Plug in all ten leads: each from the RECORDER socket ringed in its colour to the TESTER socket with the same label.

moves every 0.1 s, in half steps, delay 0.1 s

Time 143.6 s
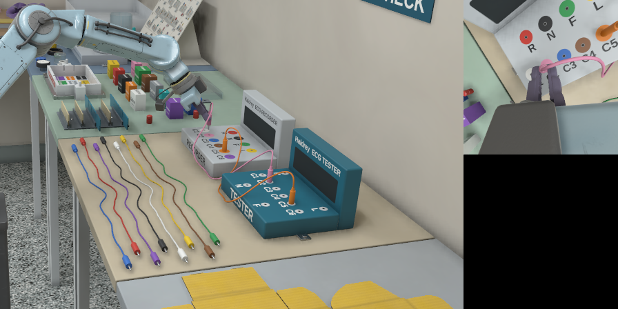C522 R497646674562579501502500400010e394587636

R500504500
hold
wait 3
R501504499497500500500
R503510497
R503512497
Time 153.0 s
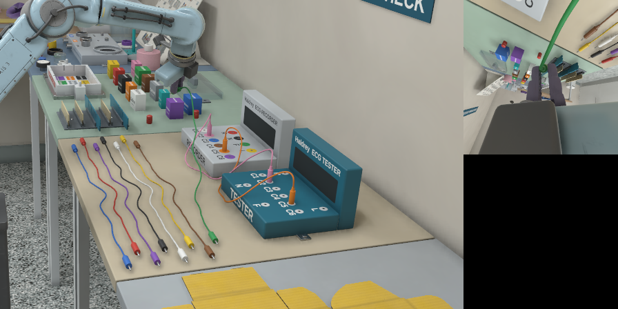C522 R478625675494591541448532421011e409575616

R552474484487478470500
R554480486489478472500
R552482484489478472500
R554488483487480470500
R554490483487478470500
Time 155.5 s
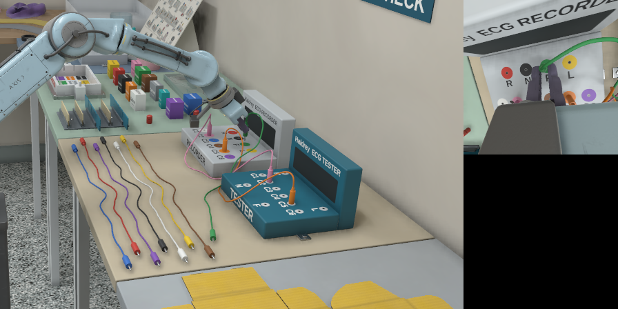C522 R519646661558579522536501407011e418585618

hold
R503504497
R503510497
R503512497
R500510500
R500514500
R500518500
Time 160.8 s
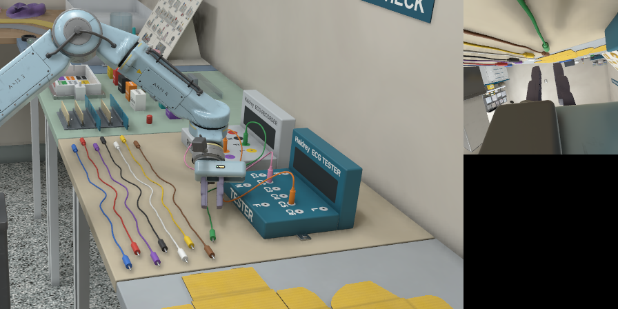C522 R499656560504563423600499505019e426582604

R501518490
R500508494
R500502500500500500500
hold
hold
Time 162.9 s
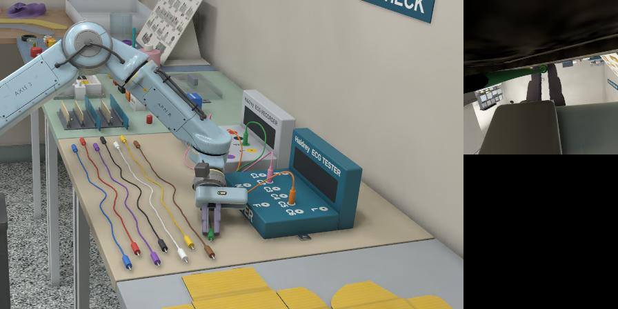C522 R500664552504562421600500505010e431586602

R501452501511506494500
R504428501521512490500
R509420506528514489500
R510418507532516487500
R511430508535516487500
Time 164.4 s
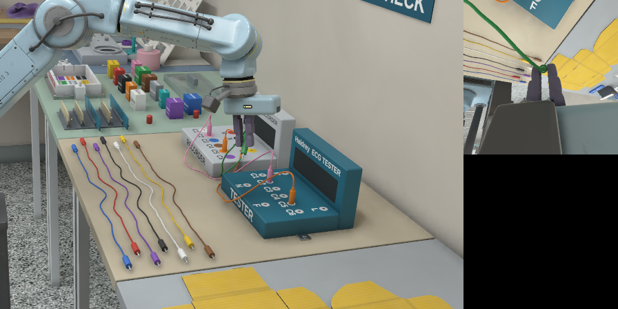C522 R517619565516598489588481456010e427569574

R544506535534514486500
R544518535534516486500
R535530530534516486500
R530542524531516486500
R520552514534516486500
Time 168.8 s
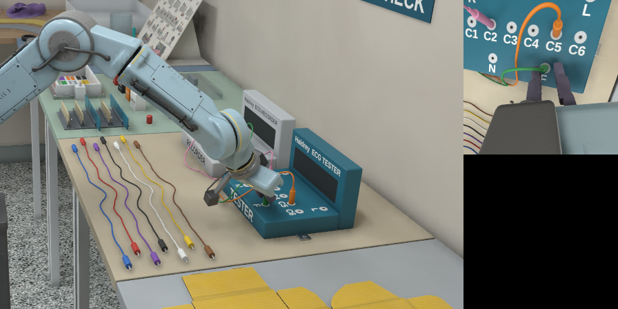C522 R528650573546579540566499425019e432571558

R463456478479486504500
R459458473470482507500
R463466475466482509500
R469478477466482509500
R473488479466480509500
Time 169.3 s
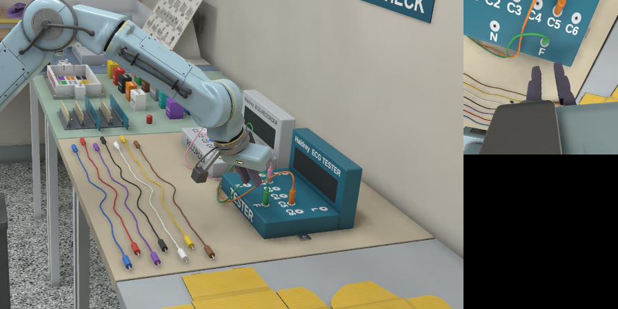C522 R518640567536590524577486437019e424564563

R473488479466480509500
R473490479466480509500
R473494476469480509500
R472498475469482509500
R470500476466482509500
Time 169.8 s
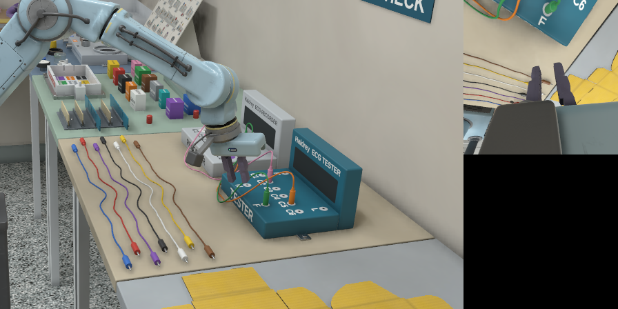C522 R511638561527596504587477456019e421562568

R472504477466480509500
R473506476466480509500
R473510473466482509500
R474512477466482509500
R477516477469482509500
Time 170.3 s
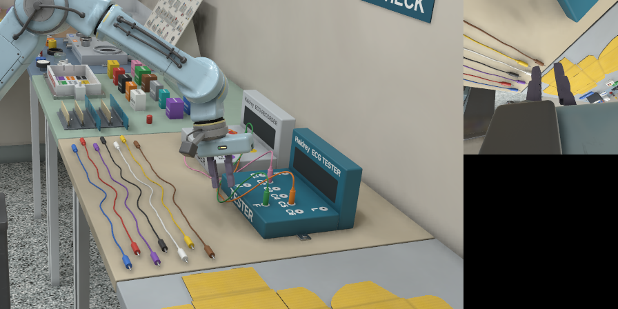C522 R503640554521595475595475483019e417561575

R477518477468480507500
R480520477466480509500
R483520480466480509500
R486524480468482507500
R484524482468482507500
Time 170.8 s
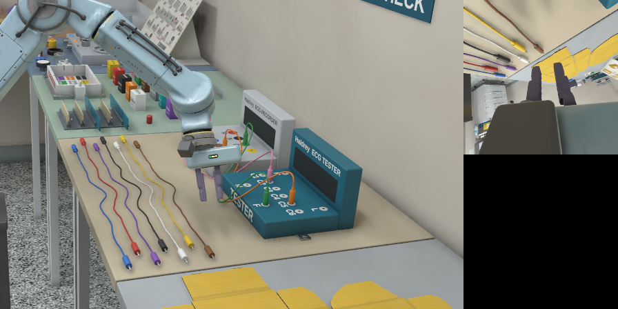C522 R498645548521585451598480508019e416563584

R489526483468482510500
R491526483466482509500
R496526482468482507500
R497526486468480507500
R500528486473484507500
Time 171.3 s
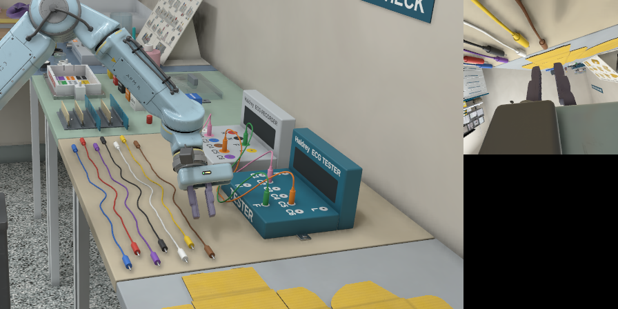C522 R496653543525569432595494529019e419570597

R501528487479488504500
R501524487486492503500
R501516493
hold
R500502497
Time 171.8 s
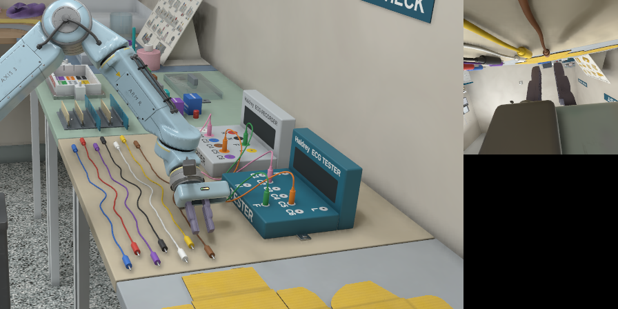C522 R496658541528562426594500535019e422576603

hold
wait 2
R508512489
R515524476500502500500
R517528472
R511522477
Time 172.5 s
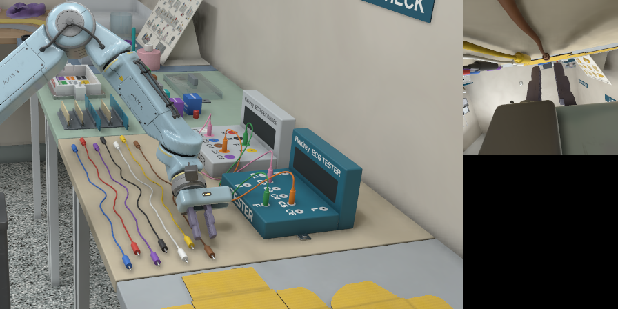C522 R498661537527562426594500534019e426579601

R506514483
R503506492
hold
R500502500
R500502500500500500481
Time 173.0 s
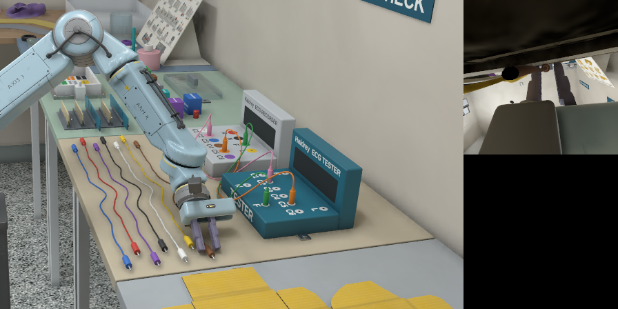C522 R499664534527562426594500534019e428581601

R500500500
hold
hold
hold
hold
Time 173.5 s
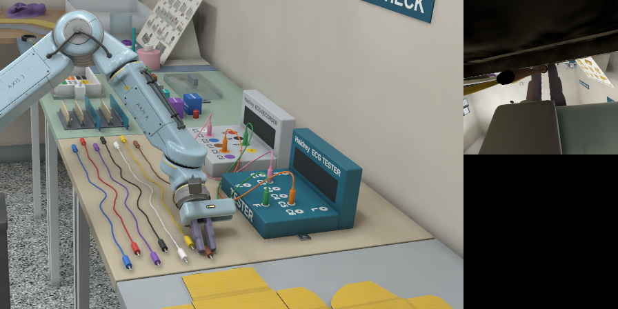C522 R499664534527562426594500534011e428581601

R501478501504504499500
R503454503510508496500
R507430507520516491500
R513422516525520489500
R517424523530522487500
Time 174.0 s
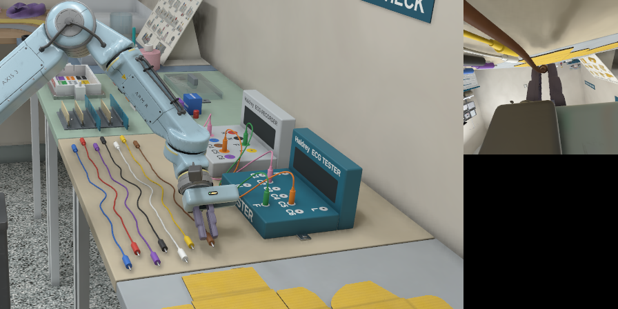C522 R500653536524568430596493526011e423571591

R518430527531522486500
R523438528530522487500
R526442531530522487500
R528448537530522487500
R530448541530524487500
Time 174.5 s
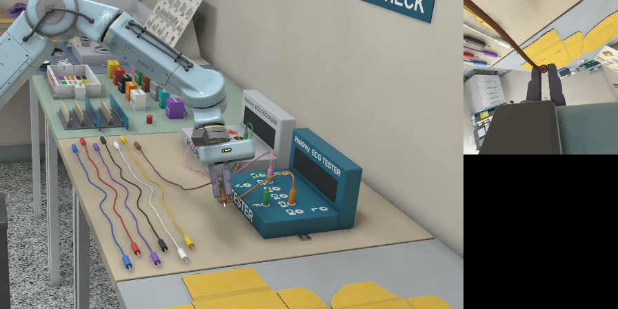C522 R506635544521582447597476501011e420565582

R531456542528522489500
R534460545530522487500
R536464547530522487500
R538468549530522487500
R538474552530524487500
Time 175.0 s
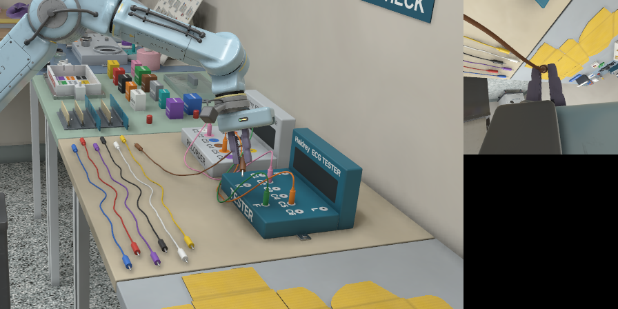C522 R516624556522592466591468473011e424567579

R540478554530524484500
R540484554528522486500
R540490551530522487500
R540496554530522487500
R540502554531522486500
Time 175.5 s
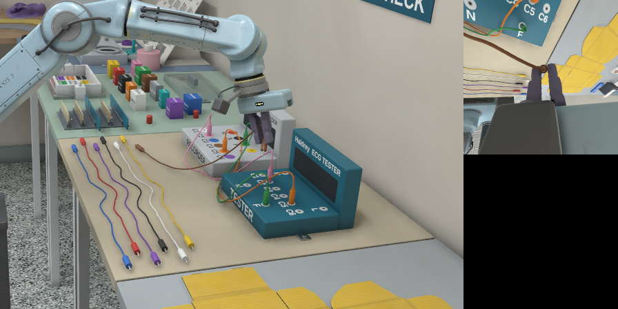C522 R526619570529595487578469446011e431573579

R538508552530522487500
R537514548530522487500
R534524548528522486500
R531536542530522484500
R524548530531522486500
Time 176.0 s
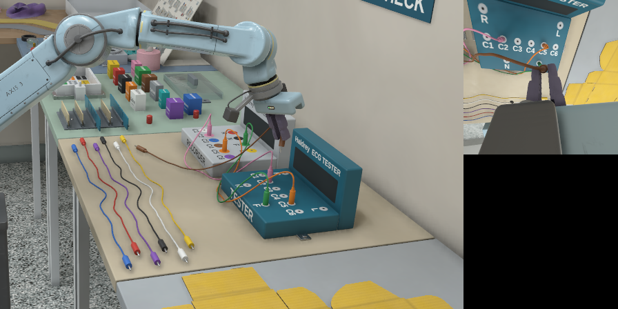C522 R536622582539592503562477425011e434577579

R514556517530524487500
R507564507530524487500
R501564501528522486500
R500558494524518487500
R499548496518514490500e500498489
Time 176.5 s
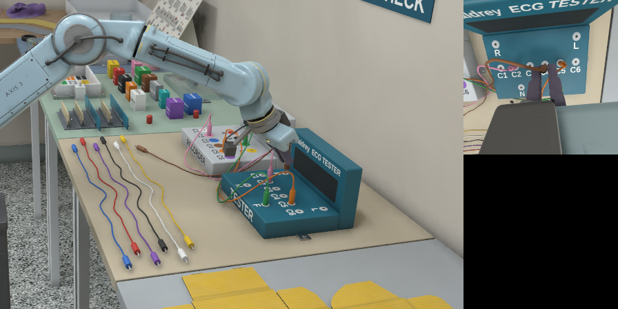C522 R539639587554582519541495409011e433575577

R497534497511508494500e503502494
R499520501504504499500e504502496
R500508500e503500497
Re503502500
hold
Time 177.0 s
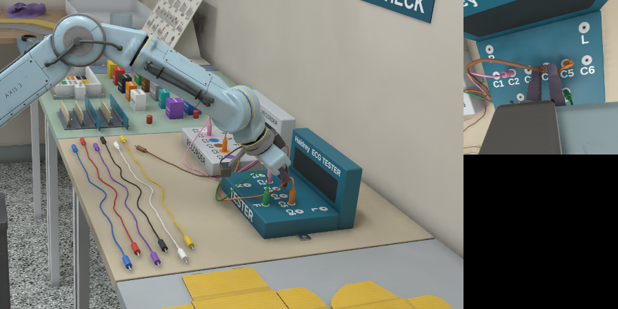C522 R539646586558579521535500406011e433576576

hold
R500500500
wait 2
R501506499
R504510499
R503512500
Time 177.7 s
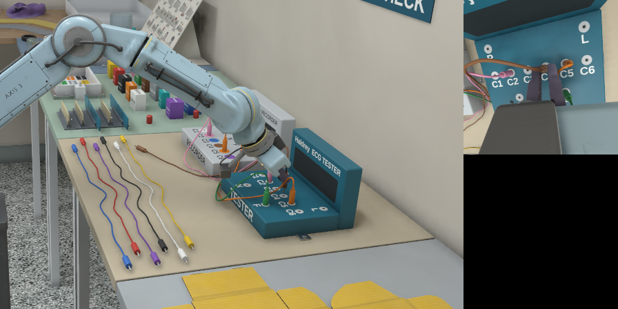C522 R539647586557579521535500406011e434576576

R500512500
R500514500
R500518500
R501522499
R501524499
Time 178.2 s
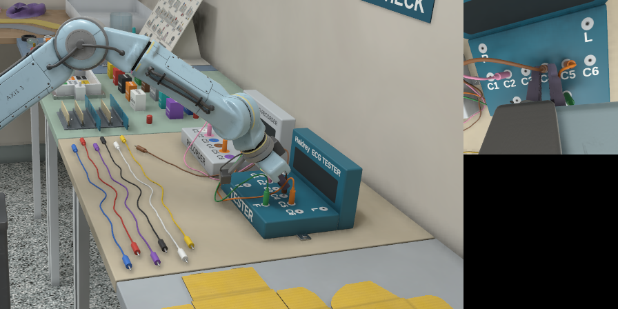C522 R539650586558579522536499407011e435577575

R501528499
R501532499
R501526499
R501524499
R501512499
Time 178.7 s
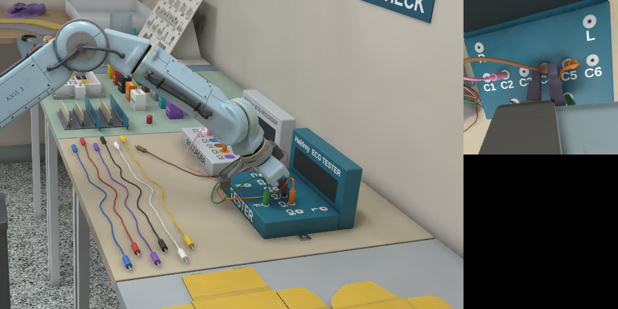C522 R539652586559578522536499407011e435577574

R501502499
R501498499500500503500
hold
hold
R500498500500500500510
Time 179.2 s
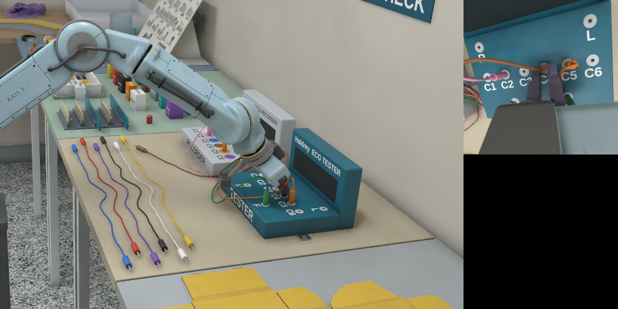C522 R539651586557579522536500407011e435578575

R500498500500500500508
hold
hold
hold
hold
R487484499500504506500
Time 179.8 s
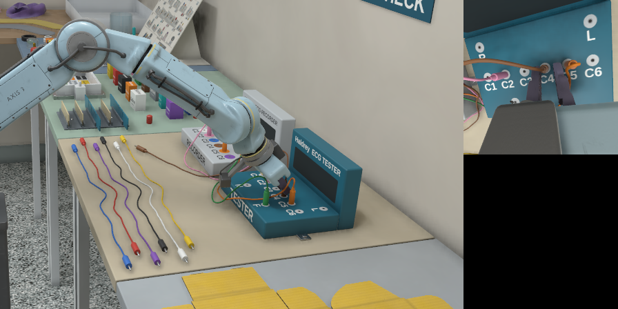C522 R539651586557579522536500407019e435578575

R470468502501508513500
R449458517504512521500
R438460529507516530500
R435466540507518532500
R438476545506518534500
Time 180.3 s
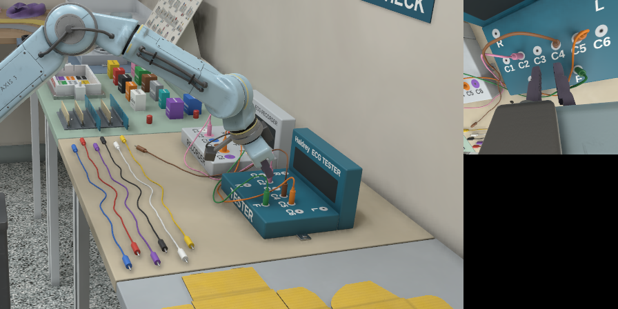C522 R527641591543588520523511403019e427571583

R441486551507518535500
R441490551507518535500
R442492553507518532500
R441496557507518532500
R442498558507518535500
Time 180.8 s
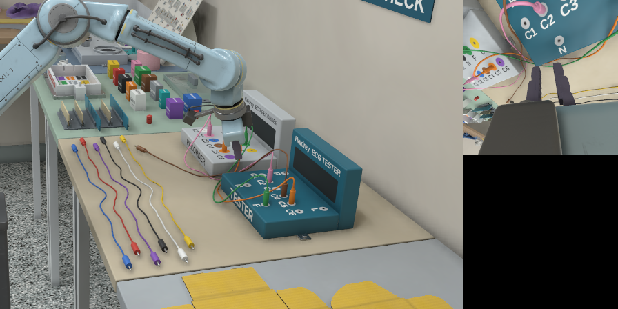C522 R512639604521596521504520402019e423570589

R444500557507518535500
R444502557507518535500
R442504558507518532500
R445508558507518532500
R445508558509518534500
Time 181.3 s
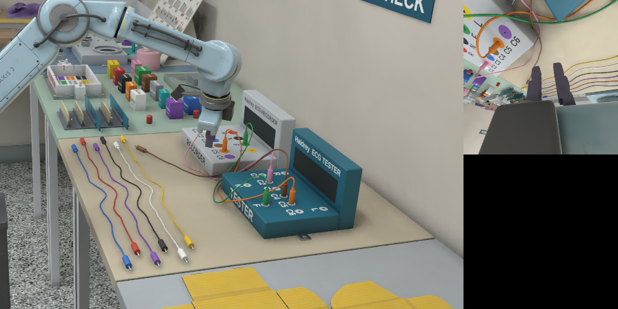C522 R496639621492596527477524406019e421571596

R446510557507518535500
R445512558507516532500
R446514557507516532500
R448514555507518532500
R448518555509518534500
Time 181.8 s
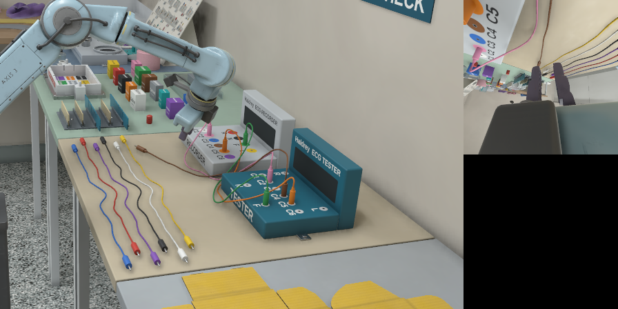C522 R481642636469588536455520413019e421574601

R448522555507518532500
R451526553507518532500
R452530554509518534500
R456536550507518532500
R461540543506518531500
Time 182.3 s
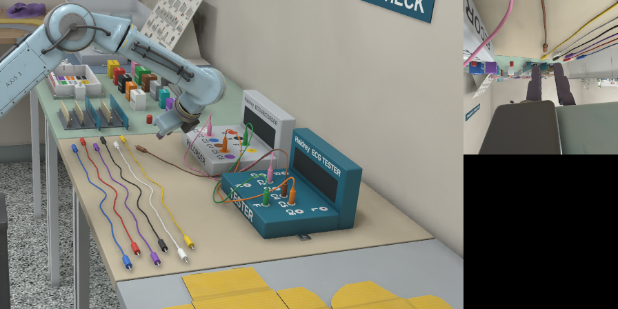C522 R468650651451572549436509424019e421578606

R468538535506514528500
R477536526506512523500
R485528516504508513500
R492518509
R497506503501500501500
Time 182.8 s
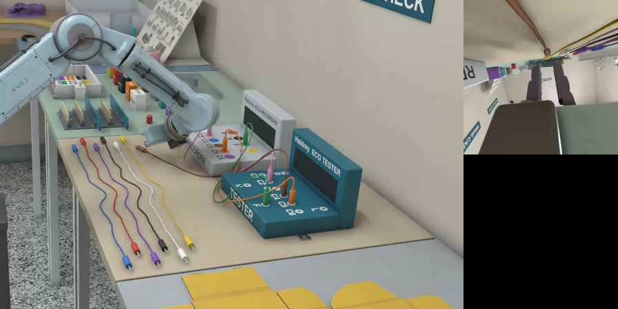C522 R462658657445562556428500430019e423583610

hold
hold
hold
hold
R486512509
R473522516499502499500
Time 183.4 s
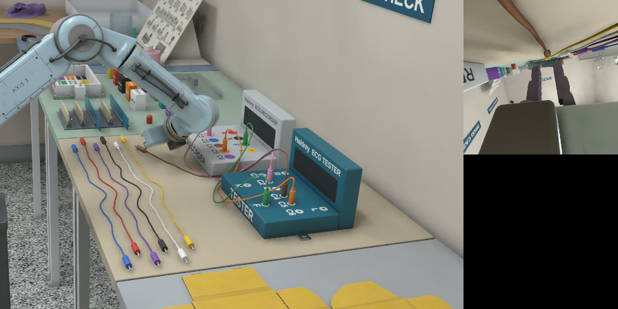C522 R461659658445561557428500430019e423583610

R472524520
R480520517e489506523
R487516513
R493508507
hold
